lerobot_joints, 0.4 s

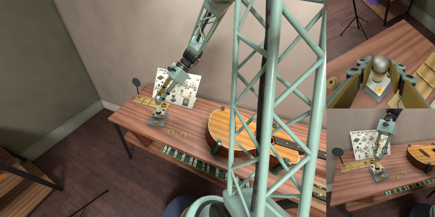R joints 2 30 109 43 61 -134, 687 180 196, -15 60 -78, 97 25 1, 40. Torso joints 17. Base. Head -5 42. Camera 63 203 653, 74 -6 -67, -8 -100 0
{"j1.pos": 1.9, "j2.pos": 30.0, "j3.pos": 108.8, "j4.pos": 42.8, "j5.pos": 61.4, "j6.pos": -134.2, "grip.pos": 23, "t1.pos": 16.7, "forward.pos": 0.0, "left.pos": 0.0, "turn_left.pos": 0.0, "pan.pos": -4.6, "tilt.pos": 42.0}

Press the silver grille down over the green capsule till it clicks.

{"j1.pos": 1.9, "j2.pos": 29.9, "j3.pos": 108.7, "j4.pos": 42.8, "j5.pos": 61.5, "j6.pos": -134.2, "grip.pos": 33, "t1.pos": 16.9, "forward.pos": -0.1, "left.pos": 0.1, "turn_left.pos": 0.0, "pan.pos": -4.6, "tilt.pos": 42.0}
